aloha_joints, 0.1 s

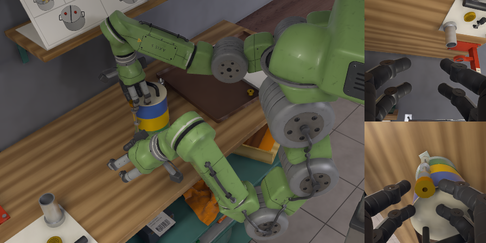R joints -26 60 -2 55 106 161 161, 613 53 189, -3 -7 -100, 89 -46 0, 33, tips 18 -25 146, 18 24 146, -18 22 146, -18 -21 146. L joints 39 -15 32 140 151 146 16, 421 322 276, 75 1 -67, -2 100 0, 35, tips 18 26 147, 18 -26 146, -18 -26 146, -18 26 146. Torso joints 742. Base. Camera -103 784 997, 45 -59 -67, -83 -56 -6
[0.674, -0.270, 0.561, 2.442, 2.632, 2.552, 0.281, 0.28, 0.018, 0.026, 0.147, 0.018, -0.026, 0.146, -0.018, -0.026, 0.146, -0.018, 0.026, 0.146, -0.460, 1.055, -0.034, 0.965, 1.842, 2.806, 2.810, 0.26, 0.018, -0.025, 0.146, 0.018, 0.024, 0.146, -0.018, 0.022, 0.146, -0.018, -0.021, 0.146, 0.742, 0.000, 0.000, 0.000]

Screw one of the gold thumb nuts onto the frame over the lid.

[0.674, -0.270, 0.560, 2.442, 2.632, 2.552, 0.281, 0.29, 0.018, 0.026, 0.147, 0.018, -0.026, 0.147, -0.018, -0.026, 0.147, -0.018, 0.026, 0.147, -0.460, 1.042, -0.006, 0.960, 1.834, 2.806, 2.689, 0.27, 0.018, -0.025, 0.146, 0.018, 0.025, 0.147, -0.018, 0.024, 0.146, -0.018, -0.025, 0.147, 0.742, 0.000, 0.000, 0.000]
